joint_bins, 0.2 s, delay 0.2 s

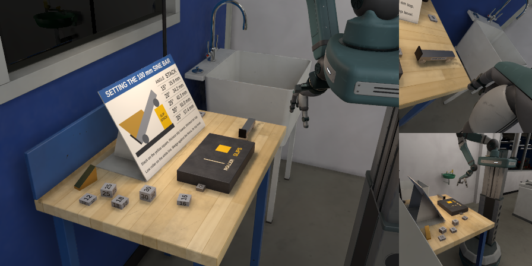R joints 68 67 147 -71 1, 177 -249 1022, 1 0 -100, 37 -93 0, 72, tips 15 -12 123, 16 105 124, 6 43 74. Torso joints 965. Base. Camera 283 1016 1596, 16 -87 -46, -98 -19 2

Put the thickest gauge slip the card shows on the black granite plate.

128 128 128 128 128 190 128 128 128 128 128 128 128 128 128 128 137 128 150
